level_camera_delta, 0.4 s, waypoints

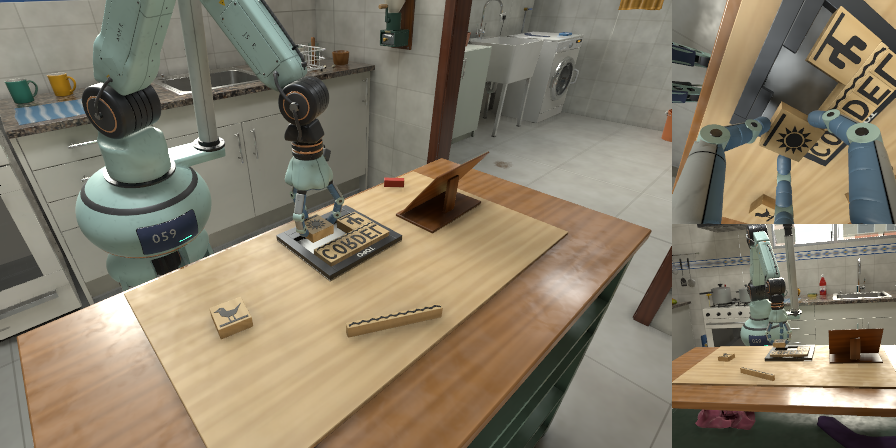R -59 422 694, 0 100 1, 65 0 -76, 54, tips 0 -26 146, 34 19 146, -34 20 146. Base. Camera 496, -1 53 85, 100 2 0

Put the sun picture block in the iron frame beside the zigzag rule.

R500504499499500500485t500502499i493498499m507498499 B500500500
